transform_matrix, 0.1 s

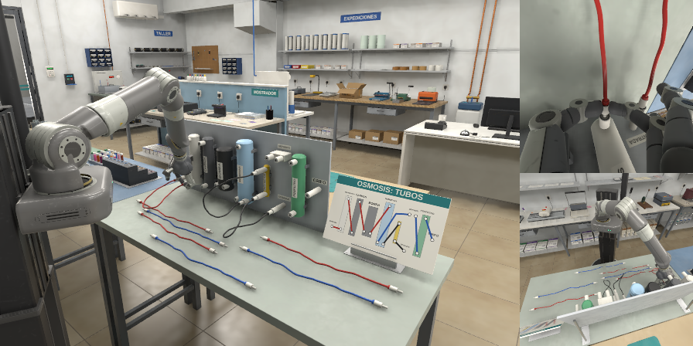R 453 645 78, 9 42 -90, -46 82 34, 6, tips 0 -17 158, 30 93 176, 0 12 161, -30 94 176. Base. Camera 232 -1011 670, 33 89 -31, 94 -35 -1
matrix: -0.885 -0.456 0.094 0.453 -0.378 0.823 0.424 0.645 -0.271 0.340 -0.901 0.078; gripper: 0.006; thumb: 0.000 -0.017 0.158; index: 0.030 0.093 0.176; middle: 0.000 0.012 0.161; ring: -0.030 0.094 0.176
base: 0.000 0.000 0.000

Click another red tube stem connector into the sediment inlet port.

matrix: -0.885 -0.456 0.096 0.458 -0.377 0.822 0.425 0.649 -0.273 0.340 -0.900 0.079; gripper: 0.000; thumb: 0.000 -0.003 0.150; index: 0.030 0.094 0.176; middle: 0.000 -0.011 0.146
